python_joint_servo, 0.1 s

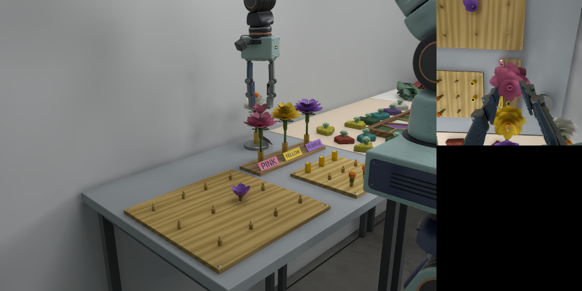R joints 13 35 7 88 -5 58 -112, 569 -72 204, -1 0 -100, 95 31 -1, 45. Torso joints 384. Base. Camera -254 817 475, 71 -62 -32, -67 -75 -4
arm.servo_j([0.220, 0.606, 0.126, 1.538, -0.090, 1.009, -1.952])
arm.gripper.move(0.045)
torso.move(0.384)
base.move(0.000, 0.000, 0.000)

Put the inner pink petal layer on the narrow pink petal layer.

arm.servo_j([0.218, 0.623, 0.126, 1.546, -0.094, 0.983, -1.948])
arm.gripper.move(0.041)
